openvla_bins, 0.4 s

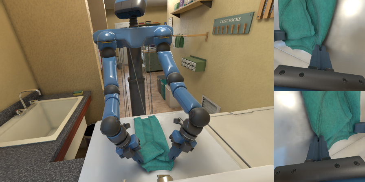R 13 308 569, 52 77 37, 85 -50 -14, 4. L 157 294 570, -39 86 34, 92 35 18, 3. Base. Camera 1478, -7 -91 -40

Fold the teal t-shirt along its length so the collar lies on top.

126 118 128 113 125 95 3 129 117 129 113 132 159 4 128 128 128
